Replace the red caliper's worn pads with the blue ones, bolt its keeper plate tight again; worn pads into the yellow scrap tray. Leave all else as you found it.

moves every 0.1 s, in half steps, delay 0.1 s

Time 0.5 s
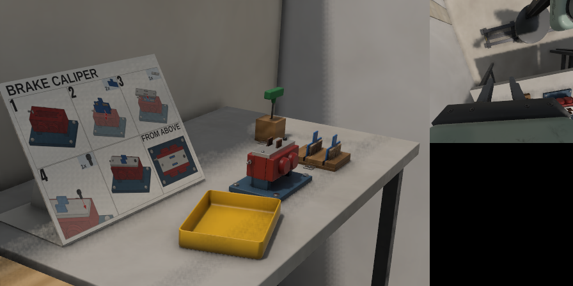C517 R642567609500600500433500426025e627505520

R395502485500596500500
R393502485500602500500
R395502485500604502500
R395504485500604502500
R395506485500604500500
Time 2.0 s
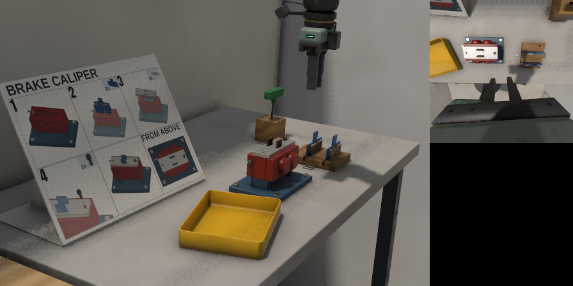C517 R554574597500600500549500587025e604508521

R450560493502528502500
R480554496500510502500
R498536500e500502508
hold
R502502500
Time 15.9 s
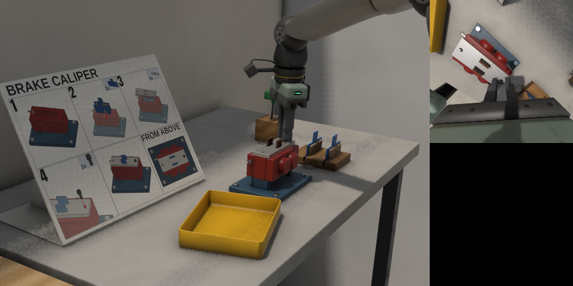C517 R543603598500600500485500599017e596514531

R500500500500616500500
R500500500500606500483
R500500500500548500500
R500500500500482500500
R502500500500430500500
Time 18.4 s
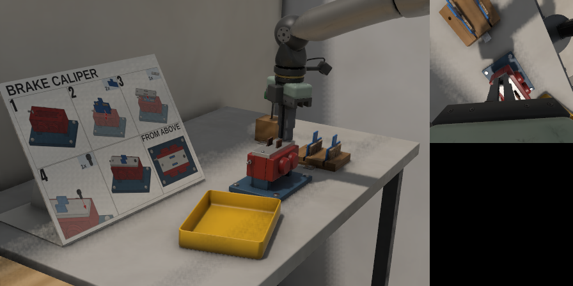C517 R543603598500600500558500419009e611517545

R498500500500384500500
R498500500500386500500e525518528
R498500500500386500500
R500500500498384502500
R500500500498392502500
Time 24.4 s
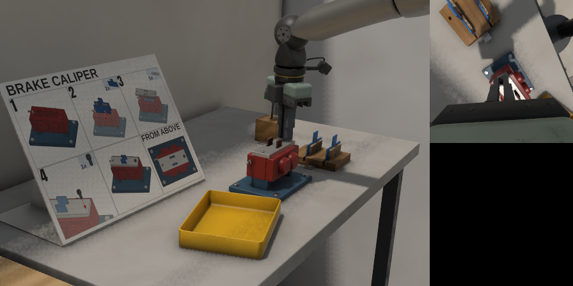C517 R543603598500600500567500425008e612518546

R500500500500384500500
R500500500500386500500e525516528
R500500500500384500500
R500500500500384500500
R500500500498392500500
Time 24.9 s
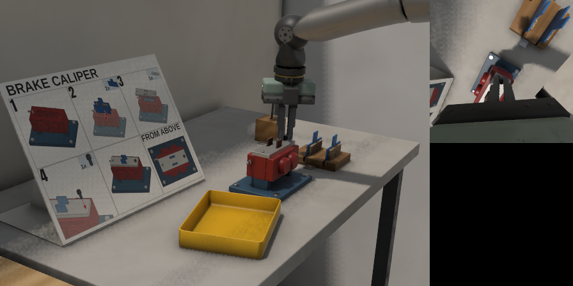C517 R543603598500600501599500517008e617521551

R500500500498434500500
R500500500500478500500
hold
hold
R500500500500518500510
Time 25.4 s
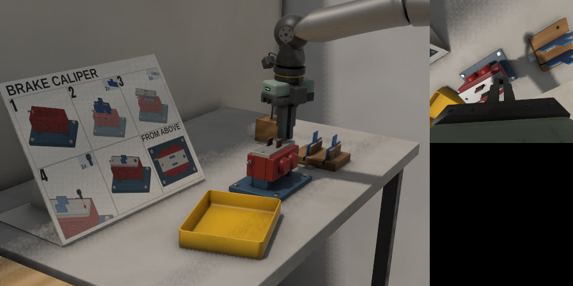C517 R543603598500600500584500555008e620524555

R500500500500542500508
R500500500500574500500
R500500500500602500500
R500500500500614500500e482486478
R500500500500616500500
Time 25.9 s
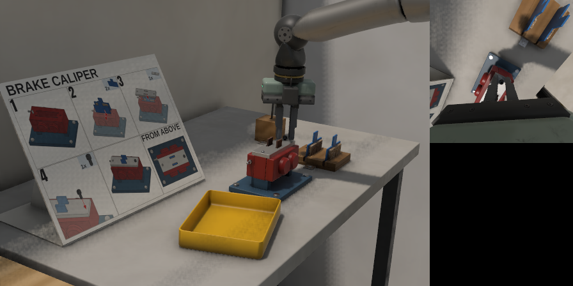C517 R543603598500600500600500492016e616521551

R500500500500616500500
R498498500500616500500
R500500500500616500500
R500500500500614500500
R500500500500614500500
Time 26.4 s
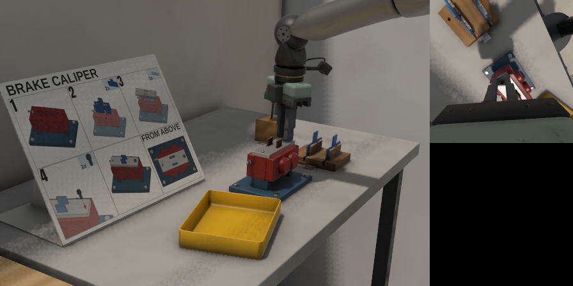C517 R543603598500600500526500403016e609517543

R500500500500616500500e485494484
R500500500500616500500
R502500500500616500500
R500500500500616500500
R500500500500614500500
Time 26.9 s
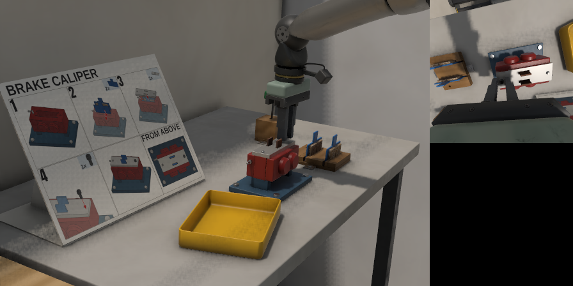C517 R543603598500600500432500427016e605515539

R500500500500614500500
R500500500500616500500
R500500500500616500500e488500491
R500498500500616500500
R500498500500616500500
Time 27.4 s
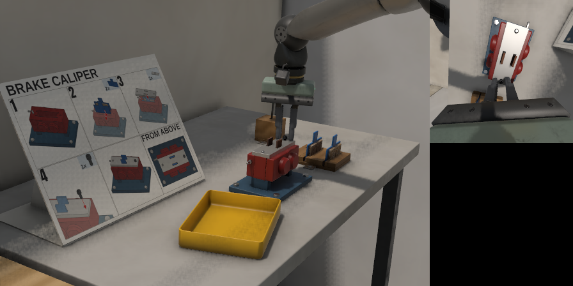C517 R543603598500600500404500529016e601515535

R498500500500616500500
R500502500500616500500
R500500500500614500500
R500500500500614500500
R500500500500616500500
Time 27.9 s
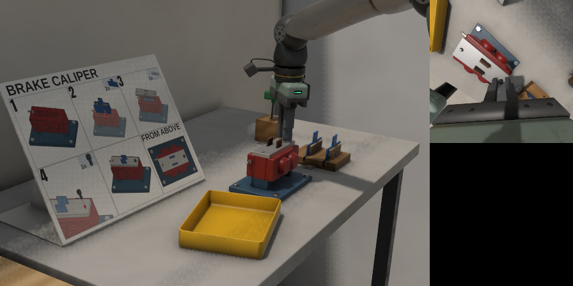C517 R543603598500600500485500599016e596514531

R500500500500616500500e490500492
R500500500500604500484
R500500500500548500500
R500502500502484500500
R500500500502432500500
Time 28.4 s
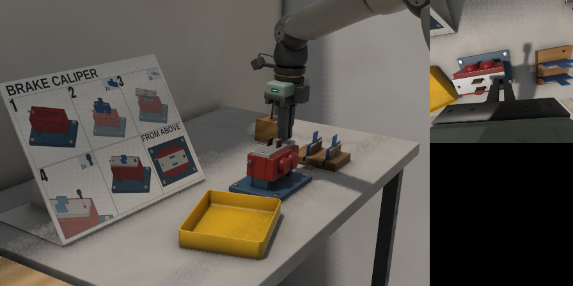C517 R543603598500600500557500582009e593515529

R500500500500398500500
R500500500500384500500
R500500500500384500500
R500500502500386500500
R500500502500384500500
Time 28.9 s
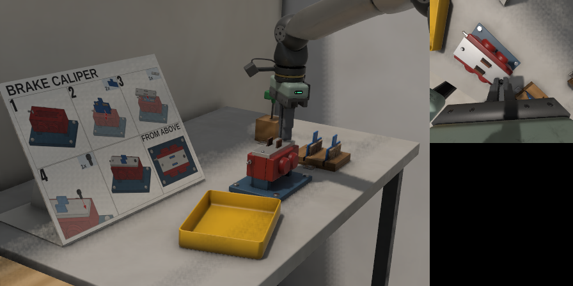C517 R543602598500600500462500592009e596514531

R500500502500384500500e518502518
R500500502500386500500
R500500502500384500500
R500500502500384500500
R500500502500384500500
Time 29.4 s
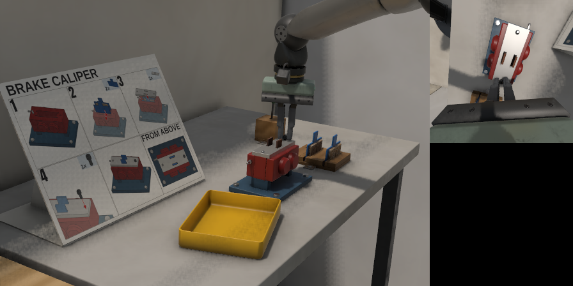C517 R543602598500600500400500505009e601515535

R500500502500384500500
R500500502500384500500e520504519
R500500502502384500500
R500500502502386500500
R500500502500384500500
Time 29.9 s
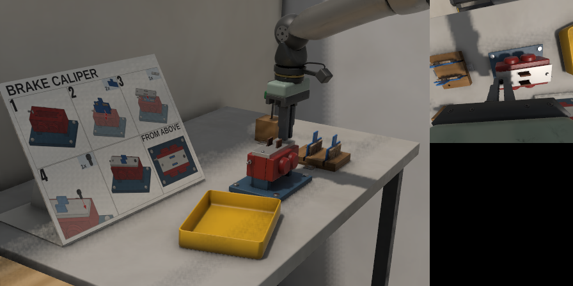C517 R543602598500600500452500412009e606515539

R500500502500384500500
R500500502500386500500
R500500502500384500500e523510524
R498502502500384500500
R500502500500384500500
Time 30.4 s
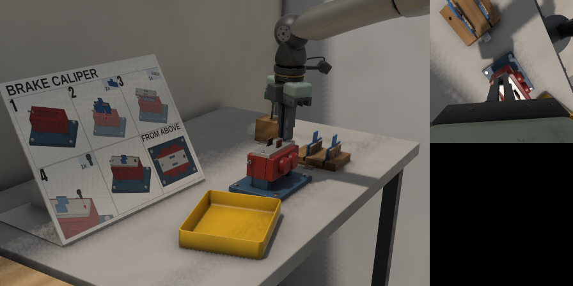C517 R543602598500600500558500419009e611517544

R500502500500384502500
R500502500500384502500
R500502500500384500500e524518530
R500500500500386500500
R500500500500394500500
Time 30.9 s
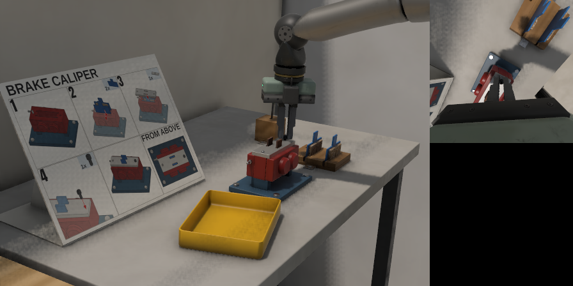C517 R543602598500600500599500517009e617521551

R500500500500434500500
R500500500500478500500
hold
hold
R500500500500518500510
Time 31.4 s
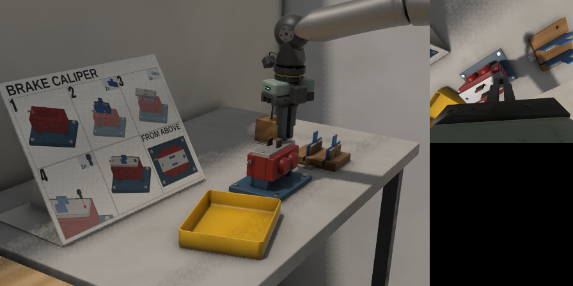C517 R543602598500600500584500554009e620523555

R500502500500540500508
R500500500500572500500
R500500500500602500500
R498500500500614500500
R500500500500616500500e480488477
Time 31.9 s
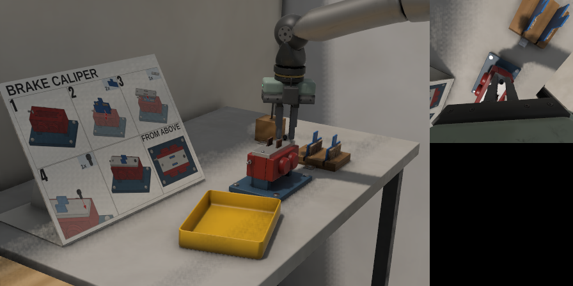C517 R543603598500600500598500482017e615520549

R500498500500616500500
R502500500500616500500
R500500500500616500500
R500500500500616500500
R500500500500614500500
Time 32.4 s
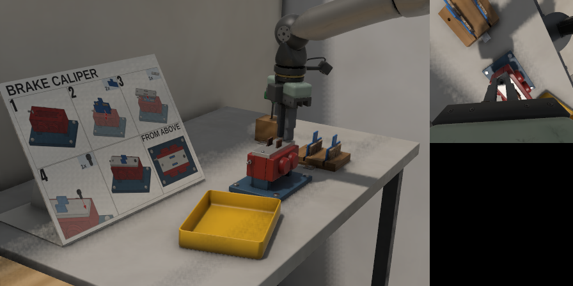C517 R543602598500600500536500407017e610517544

R500500500500614500500
R500500500500616500500e484496488
R500500500500616500500
R502500500500616500500
R498500500500616500500
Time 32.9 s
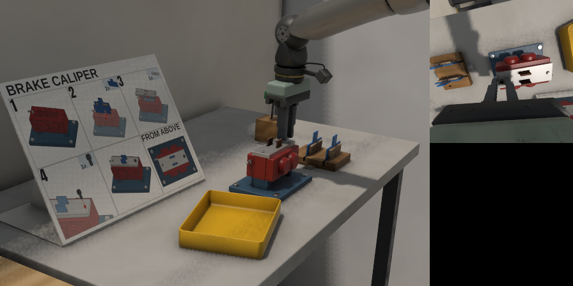C517 R543602598500600500432500427017e605515539

R500500500500616500500
R500500500500614500500
R500500500500614500500
R500500500500604500483
R500498500500548500500
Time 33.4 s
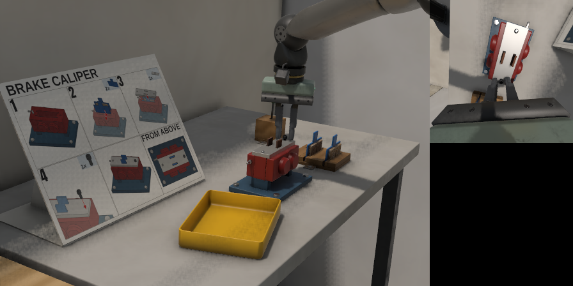C517 R543603598500600500404500528017e600515535

R500500500500484500500e508500508
R500500500500432500500
R500500500500398500500
R500500500500384500500
R500500500500384500500
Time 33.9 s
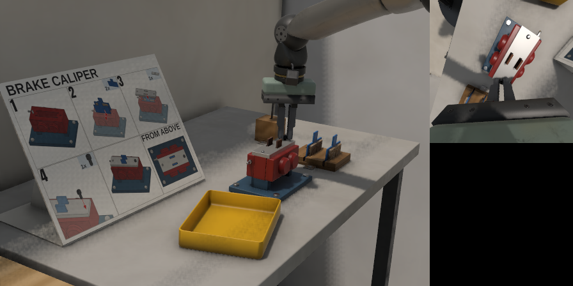C517 R543603598500600500401500484009e602515536

R500500500500384500500
R500500500500384500500
R500500500500384500500e520506521
R500500500500384500500
R500500500500386500500
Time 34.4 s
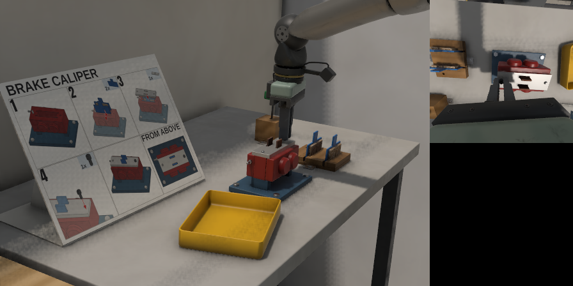C517 R543602598500600500473500404009e606516540

R500500500500386500500
R502500500500384500500
R500500502500384500500e522512523
R500500502500384500500
R500500500500384500500
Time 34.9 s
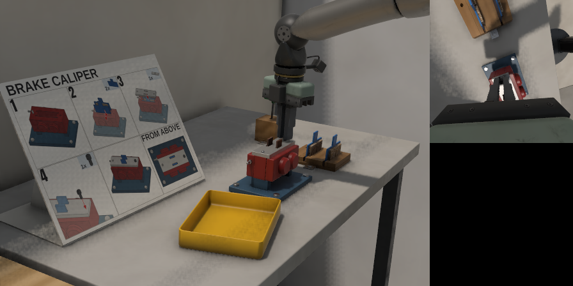C517 R543602598500600500574500433009e612518545

R500500502502384500500
R500500502500386500500e525516528
R500500502500384500500
R500500502500392500500
R500498502500434500500
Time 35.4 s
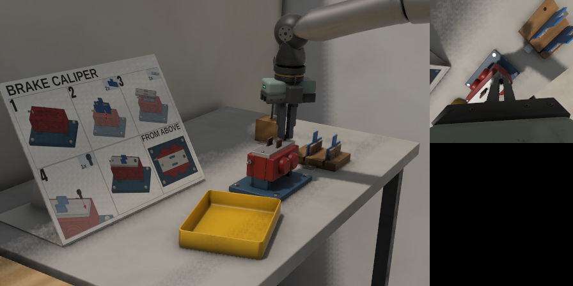C517 R543602598500600500589500546009e619523554

R500496502
R500496502502498500500
hold
hold
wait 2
R500472500
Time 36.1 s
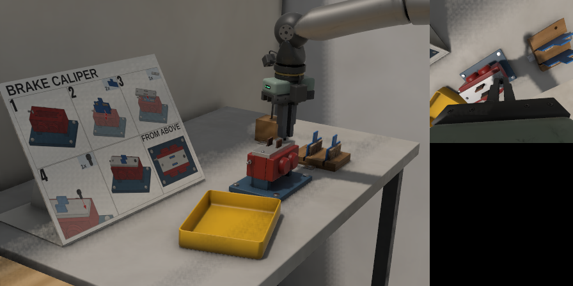C517 R543602599500600500584499554009e619523554

R503448505500508500500
R514452532500540500500
R525474563498574500500
R531494572498594502500e493514515
R532508570500602500500e492516517
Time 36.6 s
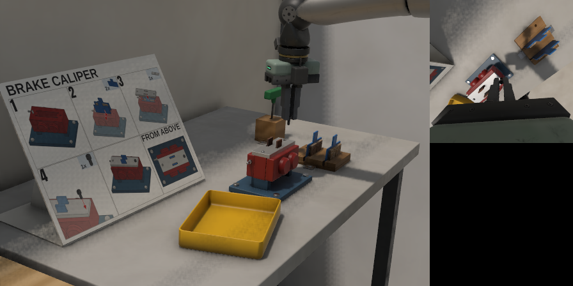C517 R547592608500600499599500517009e618523554

R530516570502604498500e486516517
R528522570502604498500
R530526568500604500500
R530530568500604500500
R527534563502604500500
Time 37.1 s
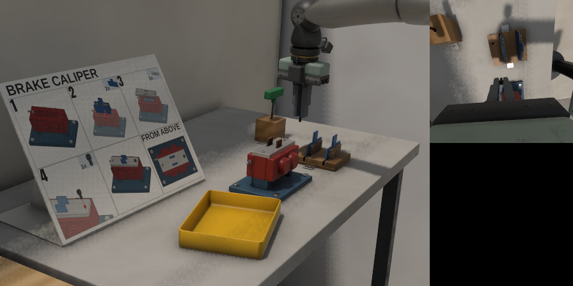C517 R556598627500600499567499426009e613529560

R526538561502604500500
R528546559500602500500
R523554554500592500500
R515556534500556498500
R505550513500520498500
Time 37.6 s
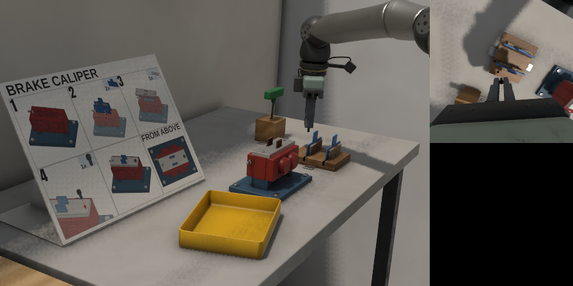C517 R562609642500600500486499401009e609537566

R501530504502506500500
hold
hold
hold
hold
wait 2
